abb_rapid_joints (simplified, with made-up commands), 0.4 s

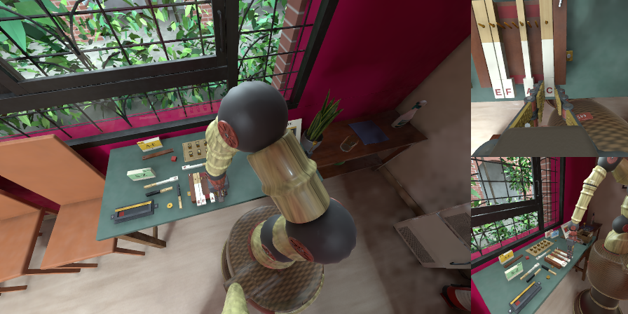R joints -13 -5 48 120 0 16 27, 348 73 50, 0 0 -100, -24 -97 0, 21. Torso joints 247. Base. Camera 36 159 905, 48 -26 -84, -48 -88 0
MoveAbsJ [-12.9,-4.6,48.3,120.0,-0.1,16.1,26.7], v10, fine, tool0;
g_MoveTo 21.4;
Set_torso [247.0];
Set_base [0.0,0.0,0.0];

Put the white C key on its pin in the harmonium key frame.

MoveAbsJ [-13.0,-4.3,48.5,119.7,-0.4,15.8,27.0], v10, fine, tool0;
g_MoveTo 36.4;
Set_base [-0.1,-0.1,0.0];
